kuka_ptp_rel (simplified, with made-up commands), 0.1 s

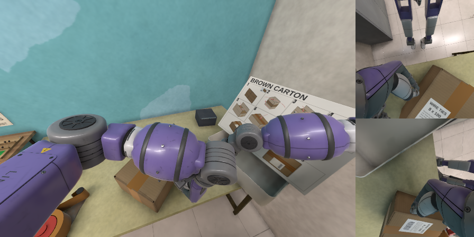R joints 112 69 -123 123 -90 31 9, 424 -148 121, 61 72 -33, -44 -4 -90, 0, tips 15 43 124, 16 54 125, 6 44 71, -10 41 63. L joints 97 -3 -99 109 70 -101 -37, 329 -53 128, 69 44 -57, 52 25 82, 0, tips 14 -41 124, 19 -51 125, 6 -44 69, -10 -40 61. Torso joints 498. Base. Camera 133 -16 545, 78 -15 -60, -19 -98 0

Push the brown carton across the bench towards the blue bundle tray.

R: PTP_REL {A1 -0.12, A2 -0.04, A3 -0.05, A4 -0.08, A5 0.04, A6 -0.09, A7 -0.09}
L: PTP_REL {A1 -1.82, A2 -1.00, A3 -0.45, A4 1.01, A5 -0.64, A6 -3.07, A7 8.21}
